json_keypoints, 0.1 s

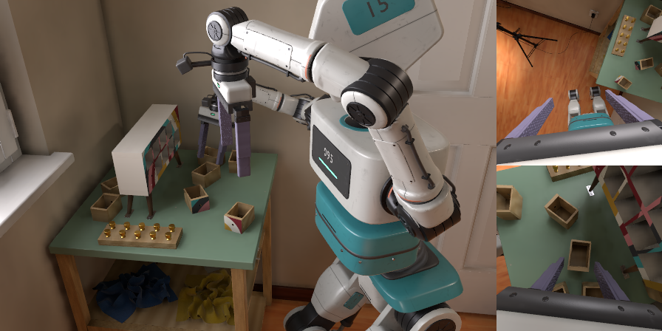R 323 -563 839, 28 20 -94, 60 -80 1, 74. L 371 28 1162, 0 0 -100, 0 -100 0, 128. Base. Camera 568 879 1630, -22 -84 -49, -96 27 -4
{"right": {"points": [289.6, -587.3, 952.1, 294.6, -525.5, 839.2, 351.3, -600.5, 839.8]}, "left": {"points": [371.5, 27.9, 1282.1, 371.6, -46.3, 1162.3, 371.3, 101.7, 1162.0]}, "base": [0.0, 0.0, 0.000]}

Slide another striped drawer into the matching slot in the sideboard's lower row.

{"right": {"points": [286.1, -591.3, 948.4, 289.2, -529.9, 835.1, 347.8, -603.5, 835.9]}, "left": {"points": [371.5, 28.0, 1282.3, 371.6, -46.2, 1162.4, 371.4, 101.8, 1162.2]}, "base": [-0.1, 0.0, 0.000]}
